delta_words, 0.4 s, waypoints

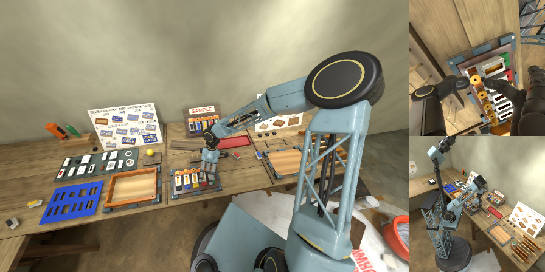R 33 795 370, -5 98 -20, -22 -20 -95, 27, tips 0 -26 158, 30 112 167, 0 24 160, -30 111 167. Base. Head 35 52. Camera 863, 0 79 61, 100 0 0

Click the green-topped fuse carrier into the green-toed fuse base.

R up 15 tipaway 5 tipright 1 open 1t500500499i500512490m500500500r500513490 B500500500 E499500
